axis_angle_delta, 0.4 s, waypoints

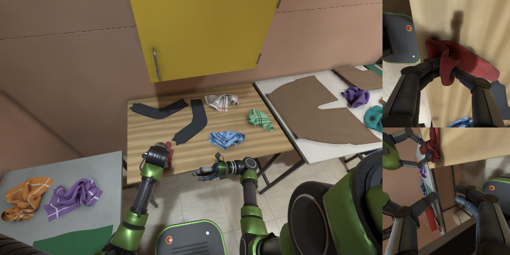R 368 -87 843, 5 88 -47, -2 -47 -88, 34, tips 0 -26 145, 12 25 147, -12 25 146. L 471 75 820, 3 0 -100, 100 -1 3, 6, tips 0 11 143, 12 -13 145, -12 -13 145. Base. Head -9 54. Camera 104 -11 1622, 57 -9 -81, -15 -99 0

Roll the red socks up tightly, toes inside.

right position: 0.0 0.0 0.0; gripper: 3.4; thumb: 0.0 0.0 0.0; index: 0.0 0.0 0.0; middle: 0.0 0.0 0.0
left position: 0.0 0.0 0.1; rotation: 0.01 1.00 -0.02 1.9; gripper: 0.0; thumb: 0.0 -0.5 -0.1; index: 0.0 0.6 -0.2; middle: 0.0 0.5 -0.1
head: 0.0 -0.1
